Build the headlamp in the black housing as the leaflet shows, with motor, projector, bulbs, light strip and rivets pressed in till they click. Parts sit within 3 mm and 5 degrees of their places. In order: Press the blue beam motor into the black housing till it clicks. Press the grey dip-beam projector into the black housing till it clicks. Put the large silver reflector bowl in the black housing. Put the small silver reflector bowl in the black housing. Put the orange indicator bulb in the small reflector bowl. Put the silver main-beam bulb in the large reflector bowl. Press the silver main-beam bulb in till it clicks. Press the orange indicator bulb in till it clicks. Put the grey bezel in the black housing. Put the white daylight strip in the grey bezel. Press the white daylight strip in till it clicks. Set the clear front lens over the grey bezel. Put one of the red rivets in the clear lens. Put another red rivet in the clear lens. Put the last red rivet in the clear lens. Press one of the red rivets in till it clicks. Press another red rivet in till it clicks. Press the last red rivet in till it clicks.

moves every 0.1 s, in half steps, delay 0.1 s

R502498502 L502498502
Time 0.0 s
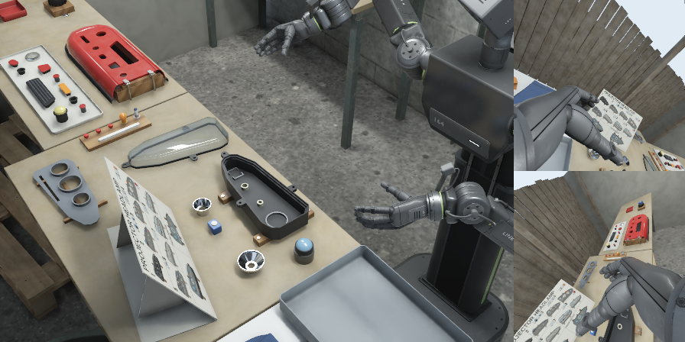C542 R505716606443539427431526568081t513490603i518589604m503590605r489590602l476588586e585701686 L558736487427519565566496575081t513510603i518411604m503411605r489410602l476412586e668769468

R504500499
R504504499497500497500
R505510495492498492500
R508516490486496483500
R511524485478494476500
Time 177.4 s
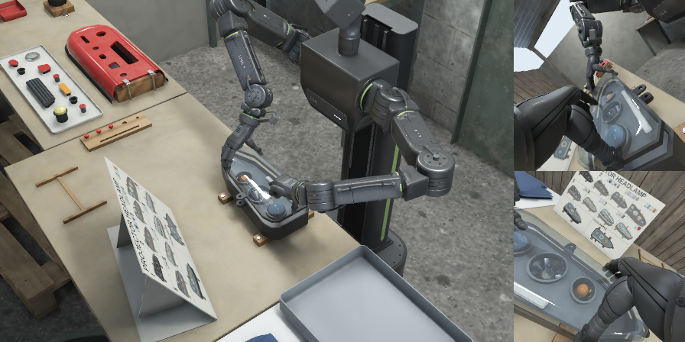C542 R484802592514598484418502443081t511479598i517596600m502594604r488591602l476589584e476716672 L511798552475593528560538430063t512514602i513413604m505463562r492467556l482468550e606762536

hold
hold
Lt501490502
Lt501491502
hold
Lt501493501
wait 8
Rt503513505i500479506
hold
hold
Lt500492502
hold
hold
hold
hold
Lt501491502
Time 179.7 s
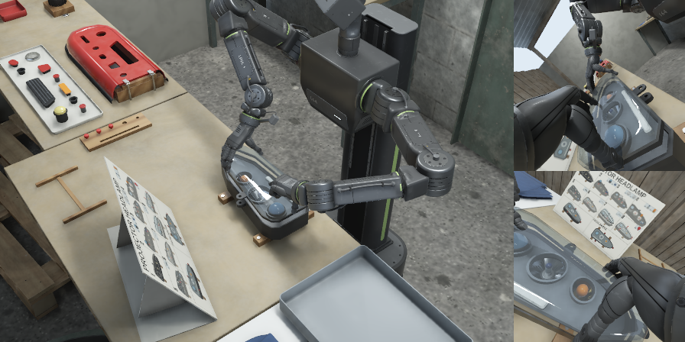C542 R484802592514598484418502443081t512479598i516596600m502594604r488590602l476589584e476716672 L511798552475593528560538430063t512514602i513413604m505463562r492467556l482468550e606762536

Rt502513504r501494501
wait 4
R503500497499500504500 L500502508499498504500
R501502496498500509500e491512490 L499506506498498509500t502491502
R501504496496498511500t501513504m502485502 L499508506498498511500
R501504496496498511500e486520491 L499508506498498511500
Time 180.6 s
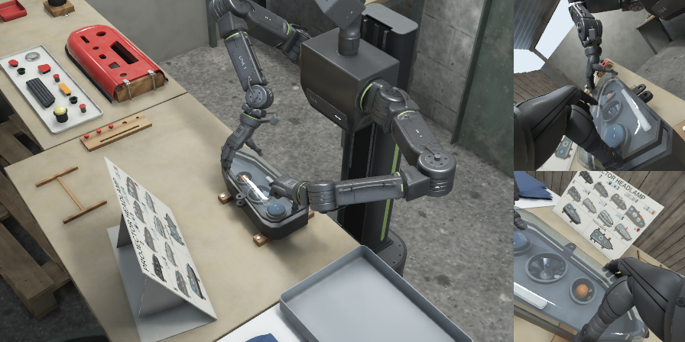C542 R484802592511598483418499443081t512479598i516596600m502594604r488590602l476589584e475716672 L511799552472592527560539430063t512513602i513413604m505463562r492467556l482468550e607763536

R502506498 L497508507
R502506498 L497508507499500504500
R502506498 L498508509
R504508499 L500508508
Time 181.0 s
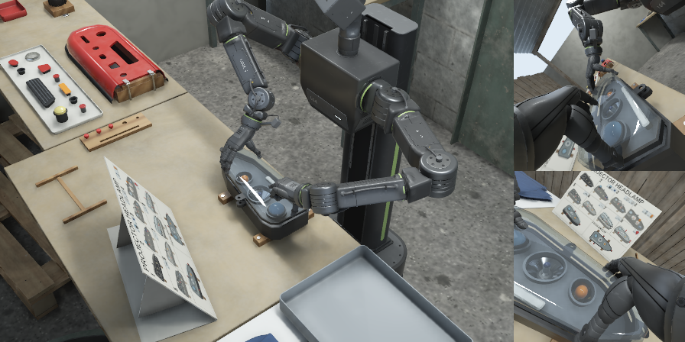C542 R483804592507598482418496442081t512479598i516596600m502594604r488590602l476589584e473719671 L511800551468591526559540430063t513513602i513413604m505463562r492467556l482468550e608764536

hold
R508502500 L502502508
R510500500 L504498509
R512498499e492512494 L506498509
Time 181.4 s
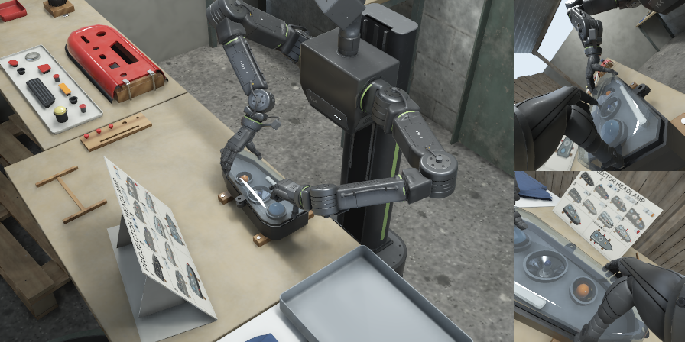C542 R483805592507598482418496442081t511479598i516596600m502594604r488590602l476589584e473720670 L511802551468591525559540430063t513513602i513413604m505463562r492467556l482468550e609764536

R510500498500500498500e485520497 L504500507502500500500
R505502497501500496500e482524500 L499502506503500497500
R502506498503500493500 L495502505505500493500
R502506498503500493500 L495502505
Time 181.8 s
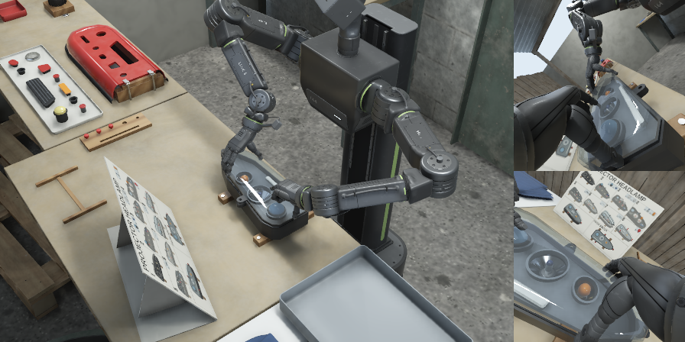C542 R484805591509598482418497442081t511479598i516596600m502594604r488590602l476589584e471722670 L512802551469592526559540430063t512513602i513413604m505463562r492467556l482468550e609764537

R502506498 L495502507503500495500
R502506498499500496500 L495502507
R502504500 L495500507502500498500
R502502500
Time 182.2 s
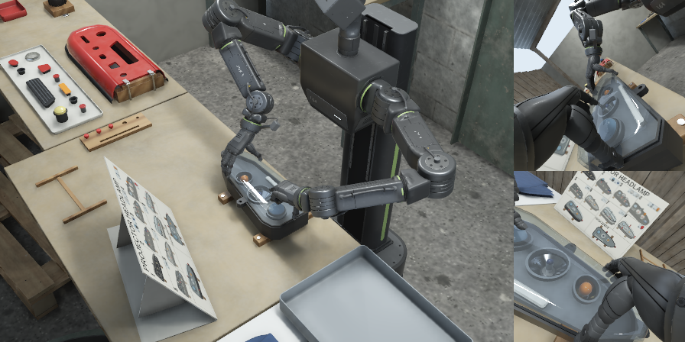C542 R484807591512598483418500442081t511479598i516596600m502594604r488590602l476589584e469724671 L511803551472592527561539431063t512513602i513413604m505463562r492467556l482468550e608764536

R502500500500500500500
L498498509
Lt502491502
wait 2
Lt502490502
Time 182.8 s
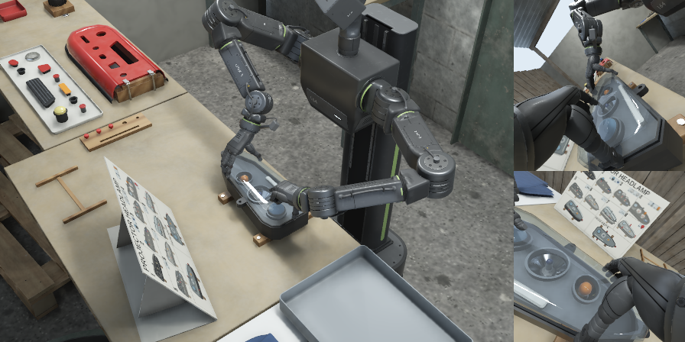C542 R484807591513598483418501442081t511479598i516596600m502594604r488590602l476589584e469725671 L511803551473592527561538431062t512513602i513413604m505463562r492467556l482468550e607764536

hold
hold
hold
hold
hold
Lt502490503
L498498509
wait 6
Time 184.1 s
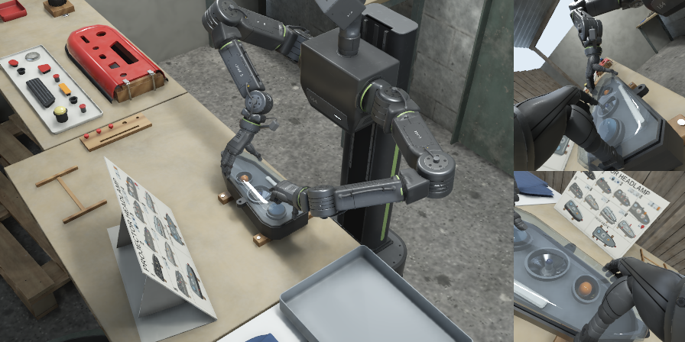C542 R484807591513598483418501442081t511479598i516596600m502594604r488590602l476589584e469725671 L511803551473592527561538431063t513513602i513413604m505463562r492467556l482468550e607764536

Lt502490502
hold
hold
Lt501492501
hold
Lt501493501
hold
hold
hold
Lt501492502
Rt503513504r500494502
hold
hold
hold
hold
Lt502491502
hold
hold
hold
hold
Lt502491502
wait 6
R502498500 L501498504500500502500t502490502
R502496502t500512505i500484505m501489502r501495501 L506500499
Rt500503502i500495502m500496501r500498501 L507500496
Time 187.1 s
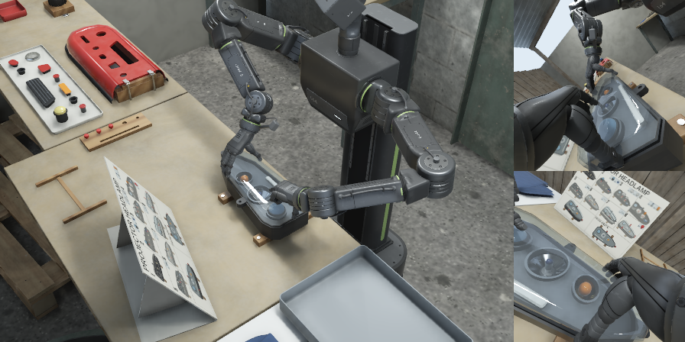C542 R483807591513598483418501442081t511479598i516596600m502594604r488590602l476589584e469725671 L511803551473592527561538431062t512513602i513413604m505463562r492467556l482468550e607764536

Rt500499500i500501500m500501500r500501500 L508498498t502492502
Rt500500499i500502499m500502499r500502499l500502499 L506498499
Rt499500499m500502498r500502498l500503498 L506498499
Rt501499498i500501498m500502498r500503498l500503498 L504498499t501496501
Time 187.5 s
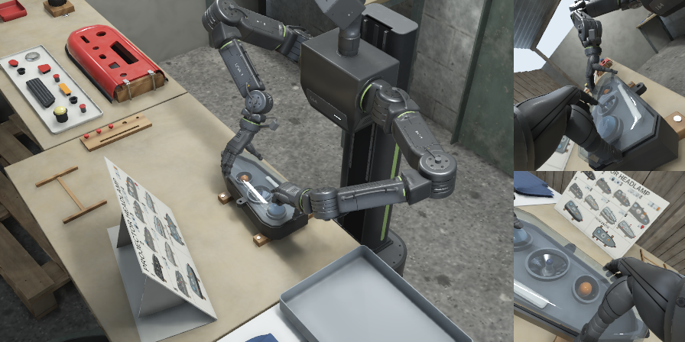C542 R484806591513598483418501442081t511476597i516599599m501596604r488592602l476589584e469724671 L512803550472592527561539431057t513508603i513413604m505463562r492467556l482468550e608765536

R500494502t500496496i500504496m501506495r500507495l500507495 L502494502t501498500
R501476504t500493494i501510492m501511491r501510493l499510491 L500476502500498498500t500500499e500486502
R499452504t501495495i501508494l499508493 L501452504500494498500t500501499
R490426510498504498500t502499499i501503498m501505496r501509494e511466539 L499426504500484492500t499502500
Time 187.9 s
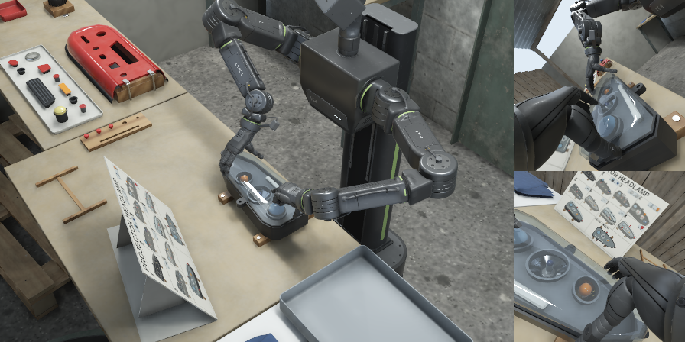C542 R484805591512598483418501442081t511473593i516603595m502602598r488598597l476597579e469724672 L513802549472592528561539431055t514505603i513413604m505463562r492467556l482468550e609764536

R478410519493508497500m501501499l500503496e509462557 L499412506503474487500t499504501
R453412537490512494500t501502502e496474583 L495408507506466482500
R430426553488514492500e485494604 L494412510508462480500t500503500
R408448566484516491500l499502498e475514614 L490418510510460479500
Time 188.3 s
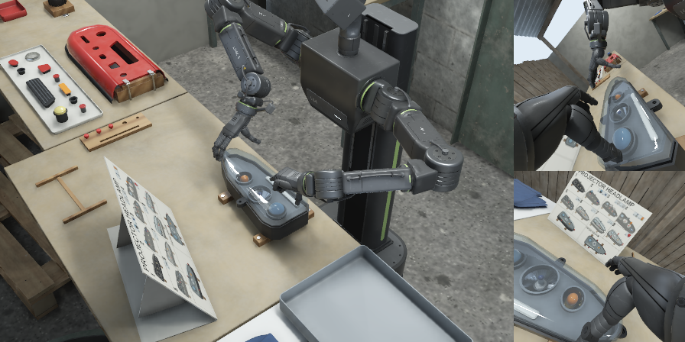C542 R480791594513597480416500446081t513472592i517606593m503607594r489607591l476600575e471718682 L513788550475594525572535441059t513509604i513413604m505463562r492467556l482468550e611759537

R399468572481518490500e472532619 L489424513512460481500t500501500
R396484575479518490500e467556618 L489428513514460482500
R396496577479518490500e467576616 L487432515514460482500
R396506577477520491500e472590611 L484434518514460482500
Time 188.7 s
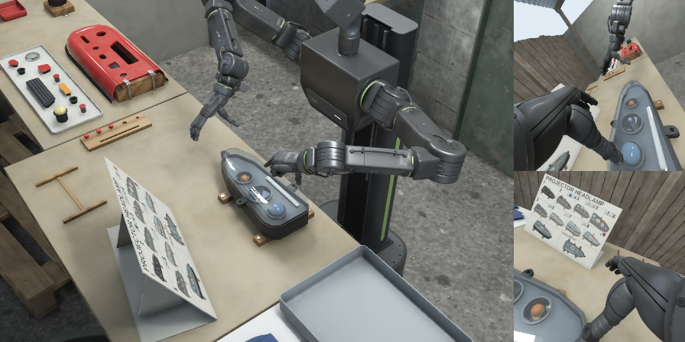C542 R463783605517593467411500455081t513472592i517606593m503607594r489607591l475602574e466723703 L511774551481594527588529463060t513511603i513413604m505463562r492467556l482468550e611754538

R395512577477522491500e482592602 L480438519515460484500
R395518577480522492500 L476442522515460486500
R396520575483522496500 L475444524516460488500
R399524572485522497500e504572565 L472450529516460488500
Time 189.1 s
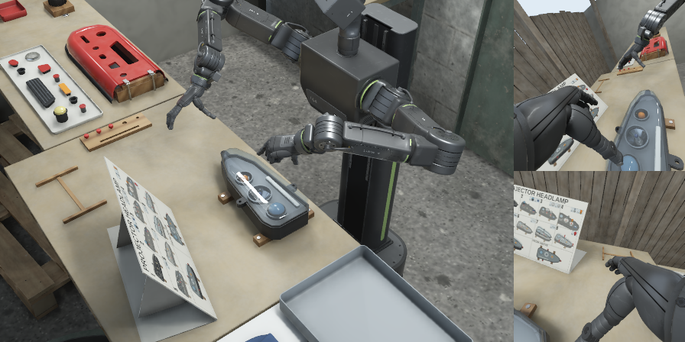C542 R443785618517587453406500466081t513472592i517606593m503607594r489607591l475602573e462739722 L507763554483594531597521489060t513511603i513413604m505463562r492467556l482468550e609747539

R399526572487522499500e508562554 L468454532518458490500
R399528572491522498500e509546541 L463460535518458490500
R399528572496522499500e509532531 L457466538519458492500
R401530570498522500500e504532520 L454476543519460494500
